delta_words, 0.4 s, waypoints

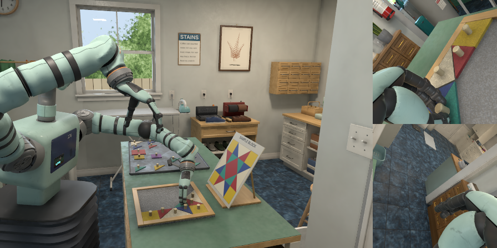R -109 160 653, 0 100 0, 91 0 -42, 81, tips 13 -10 103, 18 89 104, 3 90 105. L -4 529 937, 1 100 -8, 4 8 100, 7, tips 13 -30 104, 20 -51 105, 6 -49 105. Base. Camera 1447, 0 23 97, 100 -1 0

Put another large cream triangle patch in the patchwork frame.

R right 0 tipaway 0t500500500 L left 1 up 34 open 10t500505500i500496500m500494500 B500500500
